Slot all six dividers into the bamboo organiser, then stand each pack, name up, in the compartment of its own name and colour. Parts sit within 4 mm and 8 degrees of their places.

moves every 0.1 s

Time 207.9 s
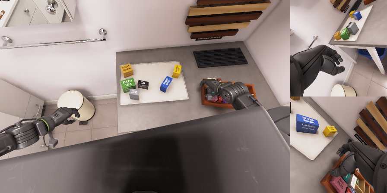C566 R575654329499600501482499598050t513508604i520570605m506570605r491534553l481533547e605595235 L414646286504599510456510411012t513474605i520448605m506449605r491466556l482467550e369555217 E488566

R419500532499457499500
R418500532500456499500
R418499532500456499500r500500502l500500501
R421499532500457500500l500500501
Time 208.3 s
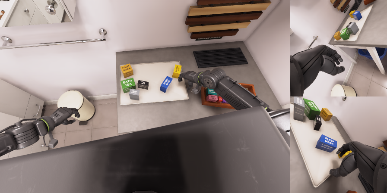C566 R549655339500600500440500580050t513508604i520570605m506571605r492534555l481533548e605596258 L414646286504599509456510411012t513474605i520448605m506449605r491466556l482467550e369555217 E488566

R429501528500462500500l501500501
R441504523501468501500l501500501
R459509515501478501500
R476512509501487501500l500500501
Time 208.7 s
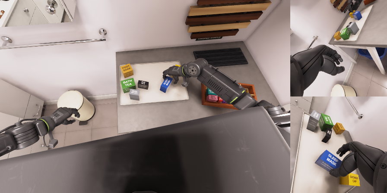C566 R533656346501600500418501557050t513508604i520570605m506571605r492534556l482533549e596600274 L414646286504599509456510411012t513474605i520448605m506449605r491466556l482467550e369555217 E488566

R489510504
hold
hold
hold
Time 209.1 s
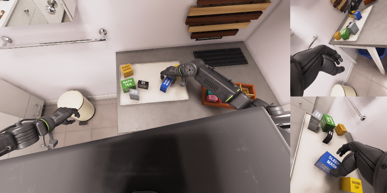C566 R530659347500600500415500553050t513508604i520570605m506571605r492534556l482533550e593602277 L414646286504599509456510411012t513474605i520448605m506449605r491466556l482467550e369555217 E488566

hold
R501502499
R501505499500499500500
R501510499
R500514499
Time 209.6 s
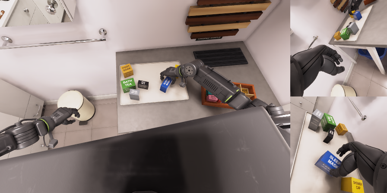C566 R530660347500600500415500553050t513508604i520570605m506571605r492534556l482533550e592602277 L414646286504599509456510411012t513474605i520448605m506449605r491466556l482467550e369555217 E488566

R500513499
R501511499
hold
R501503499
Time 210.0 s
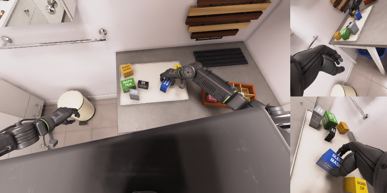C566 R530664347500600500415500552050t513508604i520570605m506571605r492534556l482533550e591603277 L414646286504599509456510411012t513474605i520448605m506449605r491466556l482467550e369555217 E488566

hold
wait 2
R500500499t500506500i500494500m500495500
R500501499
Rm500495500
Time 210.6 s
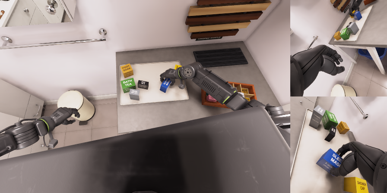C566 R530664347500600500415500553042t513512604i520566605m506567605r492534556l482533550e591603277 L414646286504599509456510411012t513474605i520448605m506449605r491466556l482467550e369555217 E488566

Rt500504500i500495500m500495500
Rt500504500m500495500
Rt500499500i500501500m500501500
Rt500505500i500499500m500499500r500500499
Rt501510499i499497500m500497499r500500497l500500498
Rt501512499i499494500m500494499l501500498
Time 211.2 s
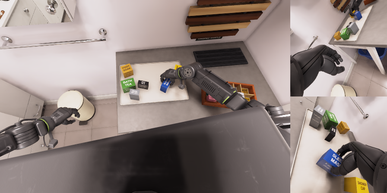C566 R530665347500600500415500553038t513514604i520564605m506564605r492534555l482533550e591603277 L414646286504599509456510411012t513474605i520448605m506449605r491466556l482467550e369555217 E488566

R501498500t501511498
R501493500t501512498i500493499m499493499r500500498l501501498
R501484500r500500498
R504470498500502500500r500500498l500500498
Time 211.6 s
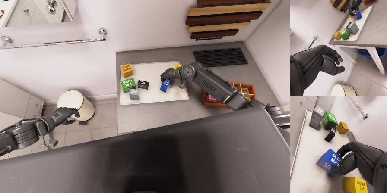C566 R530663347500600500415500553036t513515604i520563605m505563605r492534552l482534547e592603277 L414646286504599509456510411012t513474605i520448605m506449605r491466556l482467550e369555217 E488566

R510457497500504500500r500500498l500500498e517488496
R523448494500509499500
R538446491500514499500t500512498r500500498l500500498
R555451488499520498500
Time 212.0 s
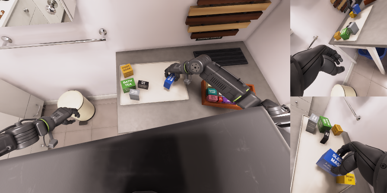C566 R536649346501600500419501559036t513515604i520563605m505563605r492534550l482534545e599598274 L414646286504599509456510411012t513474605i520448605m506449605r491466556l482467550e369555217 E488566

R569460485499525498500
R578474483499528497500r500501498l500501499
R581486483499530497500e539454461
R582494483499531497500e529461460
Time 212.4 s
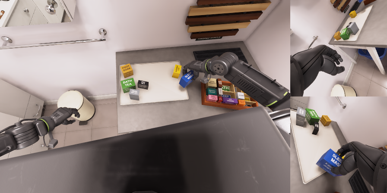C566 R558639341503600499439503579036t512515604i520563605m505563605r492535548l482535543e613583264 L414646286504599509456510411012t513474605i520448605m506449605r491466556l482467550e369555217 E488566

R582498483498531497500e520472457
R583499483498531497500
R584499483498531497500r500501500
R585499482498531497500
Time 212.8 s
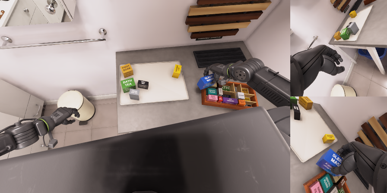C566 R583638337504600496468505595036t512515604i520563605m505563605r492535547l482535543e618576250 L414646286504599509456510411012t513474605i520448605m506449605r491466556l482467550e369554217 E488566

R585500481497531497500
R581502482497530497500
R575506483497528498500
R561514486498523498500
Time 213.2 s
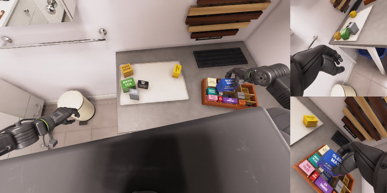C566 R608638332504600492500508600036t512515604i520563605m505563605r492536547l482535543e617577240 L414645286504599510456510411012t513474605i520448605m506449605r491466556l482467550e369554217 E488566

R545522489498517498500
R527525493
R514522496
R505515498
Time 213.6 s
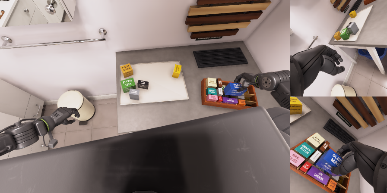C566 R619645329503599489514510598036t512515604i520563605m505563605r492536547l482535543e616580239 L414645286504599509456510411012t513474605i520448605m506449605r491466556l482467550e369554217 E488566

hold
hold
hold
hold
hold
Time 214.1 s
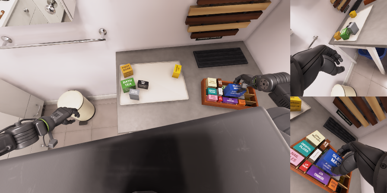C566 R620647329504599489515510598036t512515604i520563605m505563605r492536547l482535543e615581239 L414645286504599509456510411012t513474605i520448605m506449605r491466556l482467550e369554217 E488566

hold
R500502499501501500500
R499505500
R499511500
R499514500501500500500
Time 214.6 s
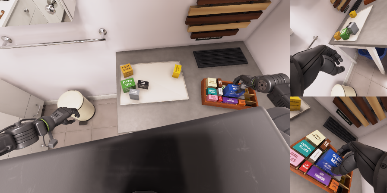C566 R619649329504599490516509598036t512515604i520563605m505563605r492536547l482535543e615582239 L414645286504599509456510411012t513474605i520448605m506449605r491466556l482467550e369554217 E488566

R500514500
R500512499
R500507500
R499504500
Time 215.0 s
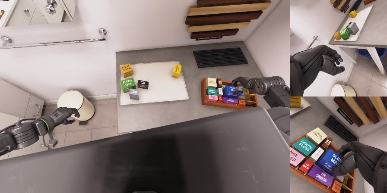C566 R619653329504599491515509598036t512515604i520563605m505563605r492536547l482535543e614584240 L414645286504599509456510411012t513474605i520448605m506449605r491466556l482467550e369554217 E488566

R498502501
R497501502
R498501502
R499503501
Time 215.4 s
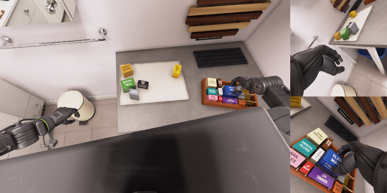C566 R619654330504599491515509598036t512515604i520563605m505563605r492536547l482535543e614584240 L414645286504599509456510411012t513474605i520448605m506449605r491466556l482467550e369554217 E488566

R501508498503500501500
R502512495506500502500
R502516492508500502500
R503517492509500502500
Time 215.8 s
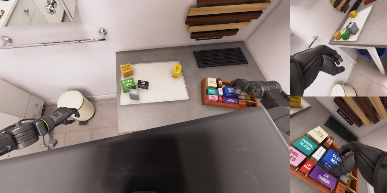C566 R619657329502600495515505599036t512515604i520563605m505563605r492536547l482535543e612586239 L414645286504599509456510411012t513474605i520448605m506449605r491466556l482467550e369554217 E488566

R502515493507500502500
R501512496
hold
hold
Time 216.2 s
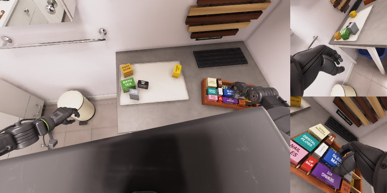C566 R620661328501600501515499599036t512515604i520563605m505563605r492536547l482535543e610588237 L414645286504599509456510411012t513474605i520448605m506449605r491466556l482467550e369554217 E488566

hold
hold
hold
Rt500506499i499497499m500497499
Rt501500500i500499500m500499500
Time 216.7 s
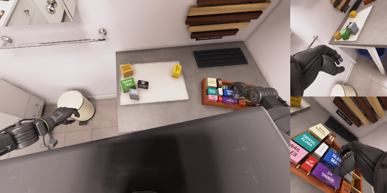C566 R620661328501600501515499599036t512514604i520563605m505563605r492536547l482535543e610588237 L414645286504599509456510411012t513474605i520448605m506449605r491466556l482467550e369554217 E488566

R500498499t500499500i500501500m500501500
R500496499t500499500i500502500m500502500
R500490499t500499500i500503500m500503500
R499484500t500498500i500503500m500503500
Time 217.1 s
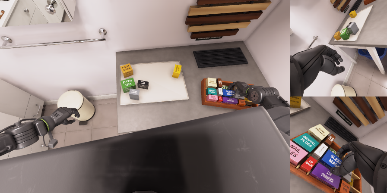C566 R620660328501600501515499599041t513512604i520565605m505566606r492536547l482535543e611588236 L414645286504599509456510411012t513474605i520448605m506449605r491466556l482467550e369554217 E488566

R494476500500498500500t500492500i500508500m500508500r500500501l500500501
R485472499500495500500t500488500i500512500m500512500r500498505l500498504e508484494
R469476499500490500500
R453485499500485500500r500499503l500499502
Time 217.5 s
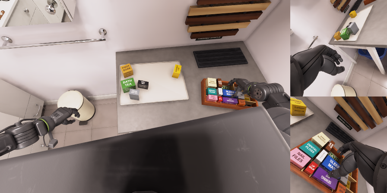C566 R614652328501600501509499600064t512501605i520578605m505578606r492534552l482533547e612584235 L414646286504599509456510411012t513474605i520448605m506449605r491466556l482467550e369555217 E488566

R437493500500480500500r500500502l500500501
R426497500500476501500l501500501
R420499500500474501500r500500502
R416499499499472501500l500500501
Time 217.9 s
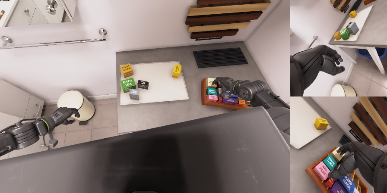C566 R592652328501600501484499599066t512500604i520578605m505578606r492534554l482533548e613584236 L414646286504599509456510411012t513474605i520448605m506449605r491466556l482467550e369555217 E488566

R416500499500472501500r500500502l500500501
R415499499500472501500l500500501
R416500499500472501500l500500501
R415499499500472501500l500500502
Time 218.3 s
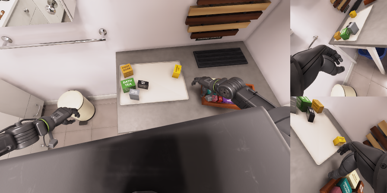C566 R565652328500600501456499590066t512500604i520578605m505578606r492534555l482533549e612588243 L414646286504599509456510411012t513474605i520448605m506449605r491466556l482467550e369555217 E488566

R416499499500472500500
R415499500500472501500
R415499500499472501500
R415499500499472501500
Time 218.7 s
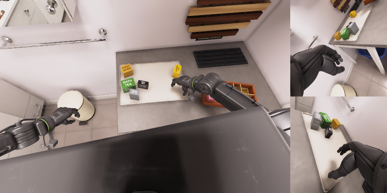C566 R539652328500600500432500573066t512500604i520578605m505578606r492534555l482533550e606596255 L414646286504599509456510411012t513474605i520448605m506449605r491466556l482467550e369555217 E488566

R415499499500472501500e457534541
R415499499500472501500
R415499499500472501500
R415498500500472500500
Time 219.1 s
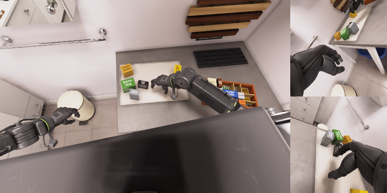C566 R516652328500600500415500553066t512500604i520578605m505578606r492534555l482533550e592606268 L414646286504599509456510411012t513474605i520448605m506449605r491466556l482467550e369554217 E488566

R416498500500473500500
R420498500500474501500
R432500499500477501500
R445502499500482501500
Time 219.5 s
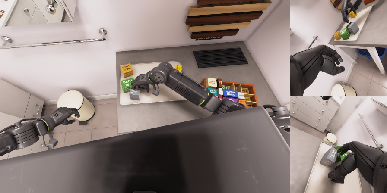C566 R489652328500600500403500525066t512500604i520578605m505578606r492534555l482533550e575611281 L414646286504599509456510411012t513474605i520448605m506449605r491466556l482467550e370554217 E488566

R465506499501488500500
R480509499
R492508499501497501500
R498505499500499501500
